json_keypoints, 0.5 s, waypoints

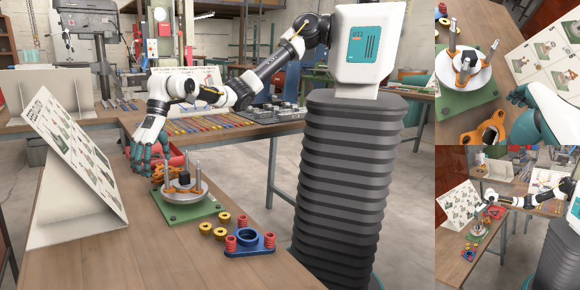R 522 -498 59, -14 4 -99, 99 -4 -14, 84, tips 15 -4 125, 21 96 126, 4 95 125, -12 95 122, -28 97 106. Base. Camera 1135 -44 373, -87 -38 -33, -40 92 1
{"arm": {"points": [538.2, -502.5, 178.1, 470.2, -496.1, 66.5, 573.3, -500.2, 52.1], "thumb": [15.1, -3.8, 124.6], "index": [20.9, 95.8, 125.9], "middle": [4.2, 95.0, 125.5], "ring": [-12.4, 95.3, 121.8], "little": [-27.8, 97.1, 106.1]}, "base": [0.0, 0.0, 0.000]}

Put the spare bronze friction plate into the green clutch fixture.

{"arm": {"points": [509.1, -503.5, 183.9, 458.8, -481.8, 67.4, 545.7, -515.8, 61.1], "thumb": [15.2, 1.5, 124.4], "index": [20.9, 92.7, 125.6], "middle": [4.1, 91.9, 125.5], "ring": [-12.4, 92.3, 121.8], "little": [-27.8, 94.1, 107.1]}, "base": [0.2, 0.0, 0.000]}
